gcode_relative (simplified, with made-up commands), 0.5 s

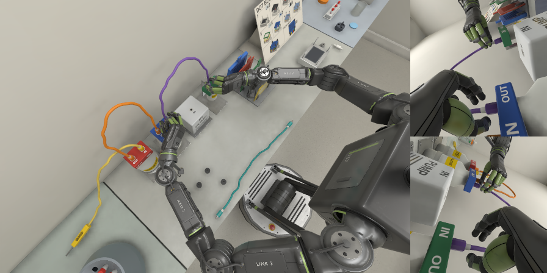R 673 -29 997, 95 27 -18, -22 94 26, 28, tips 15 25 124, 24 68 125, 6 68 125, -10 41 66, -21 39 60. L 677 226 1027, 95 -27 -18, 21 94 -26, 28, tips 15 -25 124, 24 -68 125, 6 -69 125, -10 -40 65, -22 -39 60. Base. Camera 356 352 1670, 24 -25 -94, -76 -65 -2

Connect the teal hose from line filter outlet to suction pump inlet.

T1 G91 G1 X-4.3 Y-1.7 Z1.4 A0.0 B0.0 C0.0 S27.5
T2 G91 G1 X-5.3 Y0.9 Z1.4 A0.0 B0.0 C0.0 S27.7
